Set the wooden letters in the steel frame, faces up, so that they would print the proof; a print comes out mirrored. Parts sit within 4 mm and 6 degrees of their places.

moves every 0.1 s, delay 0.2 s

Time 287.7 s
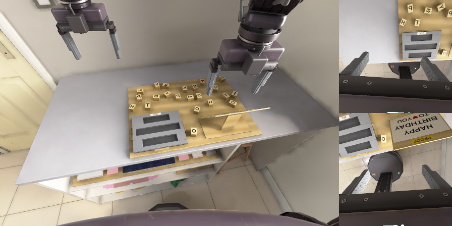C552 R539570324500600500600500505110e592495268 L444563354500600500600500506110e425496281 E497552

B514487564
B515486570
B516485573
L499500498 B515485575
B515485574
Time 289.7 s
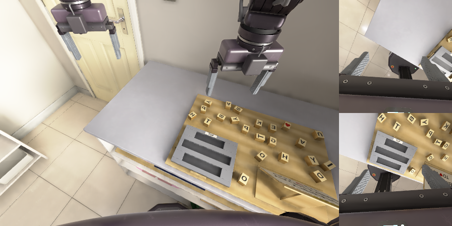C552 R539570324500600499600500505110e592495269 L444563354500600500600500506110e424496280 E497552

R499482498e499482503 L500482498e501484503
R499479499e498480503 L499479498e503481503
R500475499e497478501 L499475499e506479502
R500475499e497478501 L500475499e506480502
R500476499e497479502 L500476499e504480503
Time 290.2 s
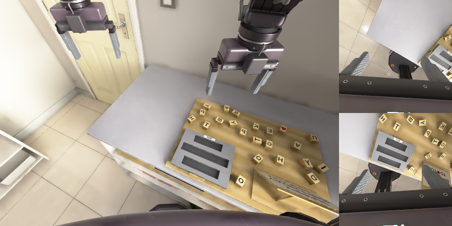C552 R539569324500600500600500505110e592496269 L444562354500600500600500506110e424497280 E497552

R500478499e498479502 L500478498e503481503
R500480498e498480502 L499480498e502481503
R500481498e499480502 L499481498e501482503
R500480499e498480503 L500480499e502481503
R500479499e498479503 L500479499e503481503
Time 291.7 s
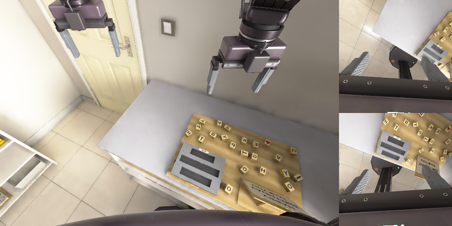C552 R539569324500600499600500505110e592495269 L444561354500600500600500506110e425496279 E497552

R500488499e500485504 L499489499e498486504
L500494499e500494504
hold
hold
L500499498
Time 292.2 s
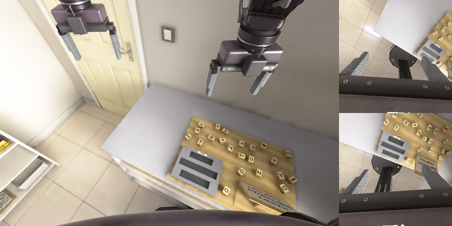C552 R539571324500600500600500505110e592495269 L444563354500600500600500506110e424496280 E497552

R500498498
hold
E490502
E466509
E433517
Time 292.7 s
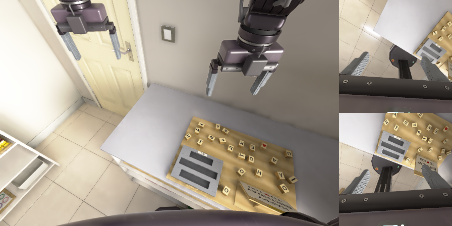C552 R539570324500600500600500505110e592495269 L444563354500600500600500506110e424496279 E497552

E401525
E380530
E374532
E385529
E412523
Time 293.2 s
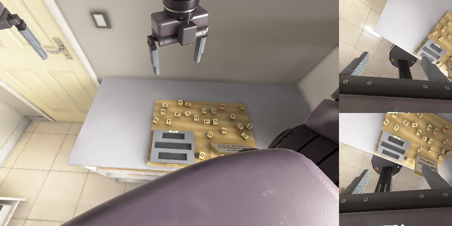C559 R496569334500600500588500548110e568493308 L398562320500600500588500548110e412494244 E472558

E447513
hold
hold
hold
hold
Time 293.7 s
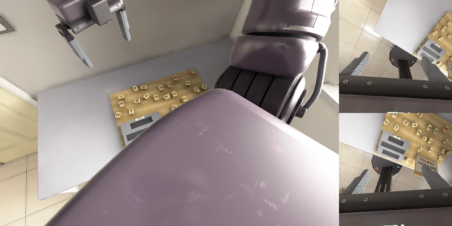C564 R460567327500600500564500577110e536492330 L374560278500600500563500577110e415493213 E450563

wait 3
R500499498
R499501497499498500500
R498503496499496501500
R496504495498495501500
R495505493497494501500
R493506492497492502500e493507509
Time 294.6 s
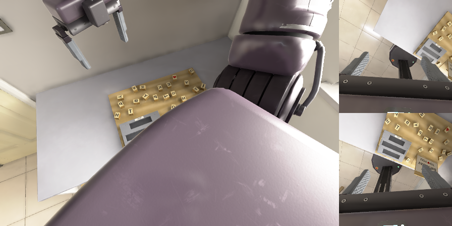C564 R459568327500600499561501579110e536492331 L373560277500600500563500578110e415493212 E450564

R491508490496491503500e493510511
R490509489495489503500e492510511
R489509487494488504500e492511511
R488510486494487505500e492512512
R488511484493486506500e491514513
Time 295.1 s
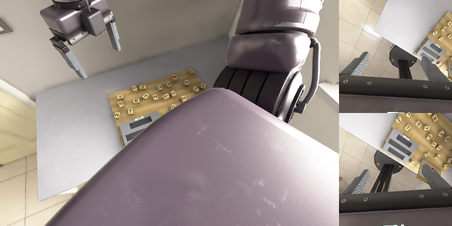C564 R454572322497600491547509588110e533496335 L373560277500600500563500578110e415493212 E450564

R487511482492485506500e491516514
R486511481492484507500e491518515
R485510480492484509500e492520515
R484509479491484511500e493522515
R484508478490484512500e494524515
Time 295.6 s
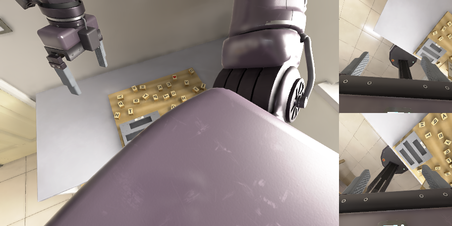C564 R446579314491597476520526595110e529504342 L373560277500600500563500578110e415493212 E450564

R484506477490484513500e494525515
R484505478490485514500e495527514
R483503479490486516500e497529513
R483501481490487518500e499530512
R483498483490488519500e501531512
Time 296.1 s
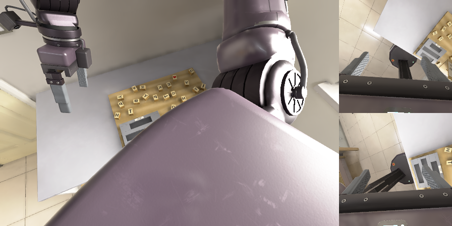C564 R437583302481587454483543589110e527517350 L374560277500600500563500578110e415493212 E450564

R483497486490489520500e501532510
R483495489491491521500e504533509
R483493493492494522500e506533507
R484492497493496523500e509531505
R485492503494498524500e512532504
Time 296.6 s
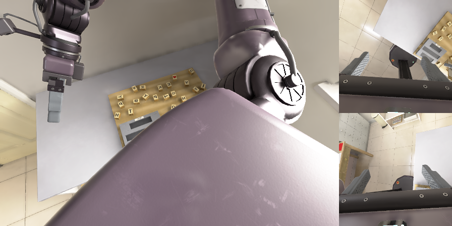C564 R427582294465566434448545572110e528534356 L374560277500600500563500578110e415493212 E450564

R486492508496500524500e513532503
R487493513497503524500e515530501
R487493516498505523500e515529498
R487491517498508521500e514527497
R486488513496511519500e511526496
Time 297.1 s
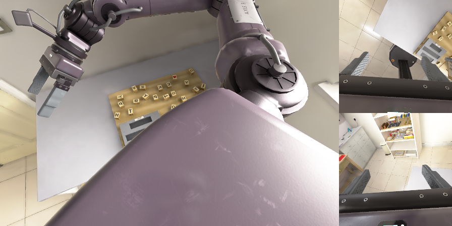C564 R418578297443538427430524567110e536551358 L374560277500600500563500578110e415493212 E450564

R484482506492514516500e506527495
R482475502487516513500e502527495
R484471503482518511500e500528494
R488468509479519509500e501529492
R492465516475520508500e501531490
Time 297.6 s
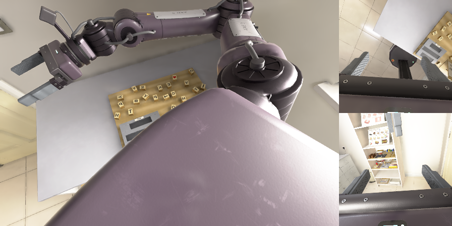C564 R409570303420507441442511581110e542566355 L374560277500600500563500578110e415493212 E450564

R495463522469521507500e497533488
R496467526464521505500e491536486
R497476531463521503500e486538483
R498489538466522500500e484539480
R501505544470524496500e485538477
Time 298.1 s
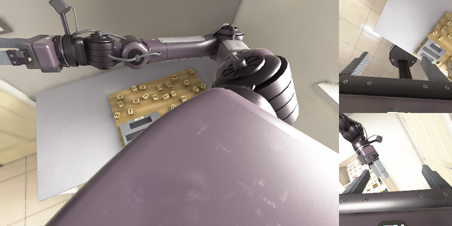C564 R404552314405475482471550582110e541583350 L373560277500600500563500578110e415493212 E450564

R506521548473524492500e487536474
R512535549475524488500e490535471
R518547546475523486500e491532469
R524556540474522484500e493530467
R531562533474520482500e494527465
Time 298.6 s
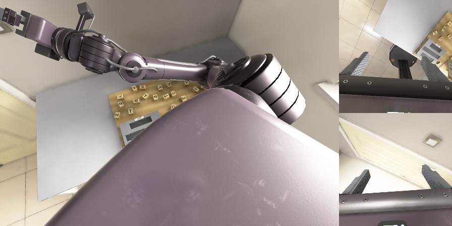C564 R406558339408491537510589546110e536602337 L373560277500600500563500578110e415493212 E450564

R537566526473519481500e496524464
R544569522473518480500e498520465
R553570521473518480500e500517466
R561564524475518481500e503513470
R564554525478517484500e505508478
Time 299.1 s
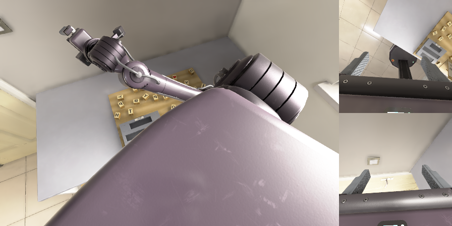C564 R425593358434545560548587487110e536617317 L373560277500600500563500578110e415493212 E450564

R565544525482516486500e506505484
R563538522484515488500
R561534516485514489500
R559531510486512491500
R557529504486511492500
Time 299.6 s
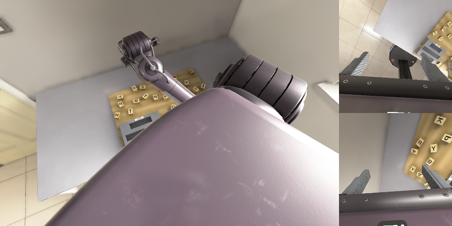C564 R459622371470582549557556440110e540622302 L373560277500600500563500578110e415493212 E450564

R553526499486510493500
R549523497487509494500
R545520494488509495500
R542517491489508496500e509499495
R538515490490507497500e508499495
